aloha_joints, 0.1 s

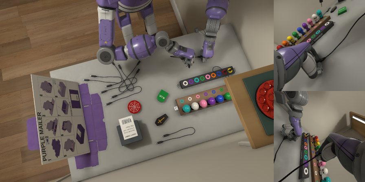R joints 58 30 -64 123 7 -58 19, 464 47 151, 53 8 -85, 48 79 37, 0, tips 14 37 125, 16 56 127, 6 45 64, -10 43 56. L joints 35 56 -43 112 34 -46 25, 430 207 -4, 0 -1 -100, -91 41 0, 0, tips 18 -35 106, 19 -57 107, 7 -43 68, -10 -41 60. Torso joints 468. Base. Camera 680 -398 1181, -20 12 -97, 47 88 1
[0.611, 0.969, -0.757, 1.948, 0.596, -0.809, 0.434, 0.00, 0.018, -0.035, 0.106, 0.019, -0.057, 0.107, 0.007, -0.043, 0.068, -0.010, -0.041, 0.060, 1.006, 0.521, -1.108, 2.151, 0.127, -1.011, 0.331, 0.00, 0.014, 0.037, 0.125, 0.016, 0.056, 0.127, 0.006, 0.045, 0.064, -0.010, 0.043, 0.056, 0.468, 0.000, 0.000, 0.000]

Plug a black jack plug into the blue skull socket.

[0.622, 0.977, -0.751, 1.968, 0.608, -0.831, 0.438, 0.00, 0.018, -0.037, 0.105, 0.019, -0.054, 0.106, 0.007, -0.043, 0.068, -0.010, -0.041, 0.060, 1.009, 0.524, -1.109, 2.152, 0.133, -1.008, 0.328, 0.00, 0.017, 0.058, 0.117, 0.020, 0.034, 0.118, 0.006, 0.045, 0.063, -0.010, 0.043, 0.056, 0.468, 0.000, 0.000, 0.000]
